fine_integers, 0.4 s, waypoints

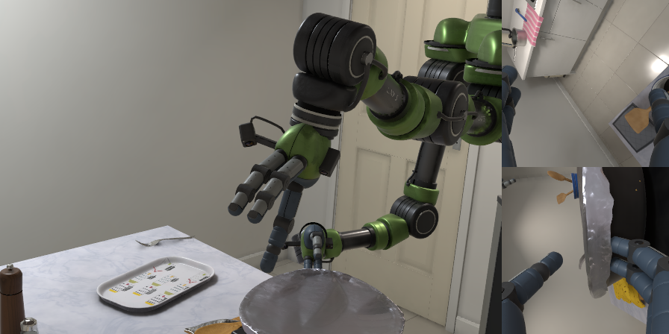R 423 221 173, -3 99 -11, 0 -11 -99, 46, tips 0 -32 146, 12 31 147, -12 31 147. L 536 896 498, 39 60 -70, -17 -70 -70, 126, tips 0 75 145, 12 -74 147, -12 -74 147. Camera 521 1624 776, 4 -96 -26, -100 -5 4
42254,22058,17318,-16855,-297,261,4562,0,-3189,14559,1151,3082,14666,-1151,3085,14666,53644,89629,49795,-23458,3905,-3952,12610,0,7519,14543,1152,-7408,14653,-1151,-7408,14653

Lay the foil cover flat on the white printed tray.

42334,21719,17597,-16591,-270,288,4561,0,-3163,14521,1151,3116,14672,-1152,3116,14672,53629,89600,49817,-23506,3981,-4007,12610,0,7519,14542,1151,-7410,14652,-1152,-7410,14652
